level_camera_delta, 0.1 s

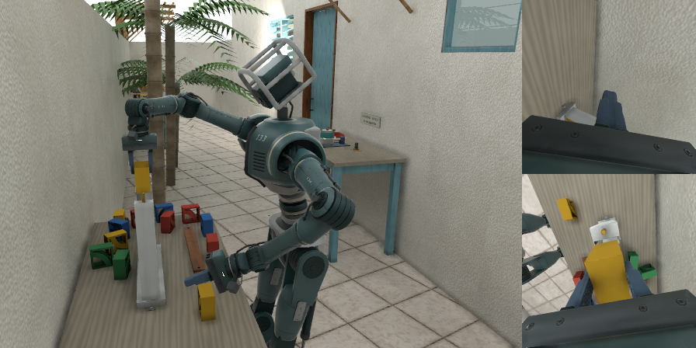R -404 378 1392, 0 100 0, -96 0 -27, 48. L -204 626 1085, -94 34 -1, -34 -94 0, 0. Base. Camera 865, 0 27 96, 100 0 0

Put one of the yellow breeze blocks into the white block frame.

R500521500500501499490 L488487546500497500500 B500500500
